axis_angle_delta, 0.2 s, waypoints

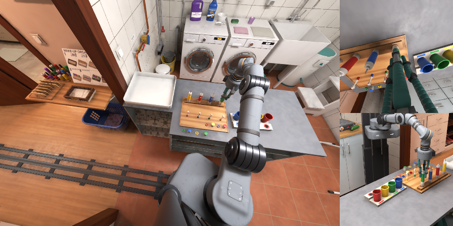R 704 173 116, 0 0 -100, 84 -55 0, 26. Base. Camera -5 207 839, 41 29 -87, 57 -82 0

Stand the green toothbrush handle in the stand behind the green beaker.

position: -0.4 -1.0 2.6; rotation: 0.00 0.00 -1.00 1.0; gripper: 2.0
base: 0.0 0.0 0.0
